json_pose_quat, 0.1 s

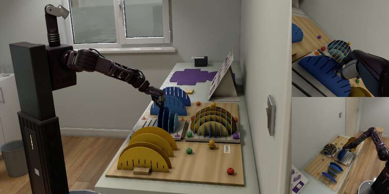R 269 -555 142, 11 -15 -98, 58 -80 18, 0, tips 17 34 103, 16 46 105, 5 33 54, -8 32 49, -18 32 46. Base. Camera -858 -1655 683, 65 70 -30, 72 -70 -6
{"arm": {"position": [0.269, -0.555, 0.142], "rotation": [0.087, 0.947, 0.308, 0.031], "gripper": 0.000, "thumb": [0.017, 0.034, 0.103], "index": [0.016, 0.046, 0.105], "middle": [0.005, 0.033, 0.054], "ring": [-0.008, 0.032, 0.049], "little": [-0.018, 0.032, 0.046]}, "base": [0.000, 0.000, 0.000]}

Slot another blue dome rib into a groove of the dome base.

{"arm": {"position": [0.267, -0.557, 0.137], "rotation": [0.085, 0.947, 0.308, 0.036], "thumb": [0.017, 0.041, 0.101], "index": [0.016, 0.039, 0.103]}}
